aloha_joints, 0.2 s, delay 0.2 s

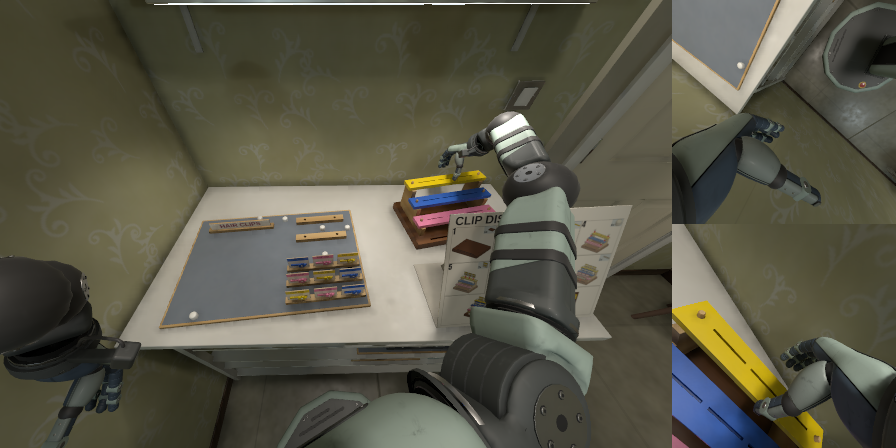R joints 123 54 21 32 31 -46 -70, 539 -653 176, 0 3 -100, 98 -20 -1, 62, tips 13 2 105, 18 77 105, 3 76 105, -11 80 102. L joints 162 23 41 133 70 -51 -32, 265 248 226, -71 44 -55, -62 0 79, 81, tips 13 10 103, 18 -89 104, 3 -90 105, -11 -90 102. Torso joints 713. Base. Head -26 47. Camera 126 -37 606, 61 -29 -73, -43 -90 0
[2.829, 0.407, 0.709, 2.326, 1.224, -0.888, -0.554, 1.00, 0.013, 0.010, 0.103, 0.018, -0.089, 0.104, 0.003, -0.090, 0.105, -0.011, -0.090, 0.102, 2.146, 0.950, 0.361, 0.564, 0.544, -0.802, -1.225, 0.76, 0.013, 0.002, 0.105, 0.018, 0.077, 0.105, 0.003, 0.076, 0.105, -0.011, 0.080, 0.102, 0.713, 0.000, 0.000, 0.000, -0.449, 0.821]

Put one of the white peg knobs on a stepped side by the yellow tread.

[2.829, 0.407, 0.709, 2.326, 1.224, -0.888, -0.554, 1.00, 0.013, 0.010, 0.103, 0.018, -0.089, 0.104, 0.003, -0.089, 0.105, -0.011, -0.090, 0.102, 2.145, 0.951, 0.361, 0.564, 0.544, -0.802, -1.225, 1.00, 0.013, -0.011, 0.104, 0.020, 0.089, 0.104, 0.006, 0.089, 0.105, -0.008, 0.033, 0.059, 0.713, 0.000, 0.000, 0.000, -0.449, 0.821]
